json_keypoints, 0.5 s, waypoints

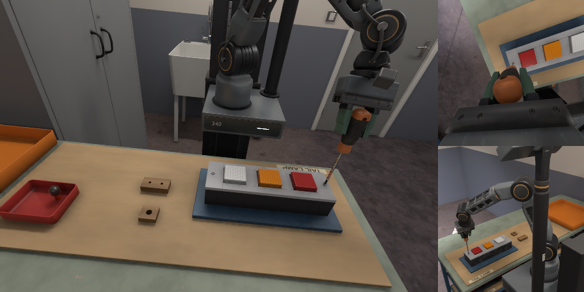R 459 247 240, 38 -8 -92, -14 -99 3, 33. Base. Camera 880 -28 461, -81 0 -58, -7 99 8
{"arm": {"points": [413.4, 256.7, 350.7, 462.9, 273.5, 239.5, 455.7, 221.5, 240.8]}, "base": [0.0, 0.0, 0.000]}

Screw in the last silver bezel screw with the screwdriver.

{"arm": {"points": [453.4, 299.4, 348.7, 476.2, 258.0, 237.9, 457.2, 251.9, 238.1]}}
